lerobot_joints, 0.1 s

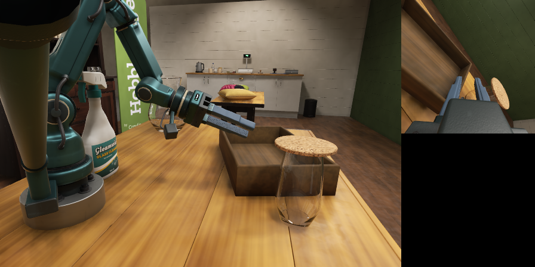R joints -7 21 133 52 -50 -68, 364 -121 148, 78 -51 -37, -16 -73 66, 27. Camera 9 -514 282, 50 82 -27, 86 -51 1
{"j1.pos": -7.0, "j2.pos": 20.7, "j3.pos": 132.6, "j4.pos": 51.9, "j5.pos": -49.7, "j6.pos": -67.9, "grip.pos": 33}

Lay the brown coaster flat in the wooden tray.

{"j1.pos": -7.5, "j2.pos": 27.1, "j3.pos": 132.5, "j4.pos": 56.2, "j5.pos": -60.8, "j6.pos": -75.4, "grip.pos": 34}
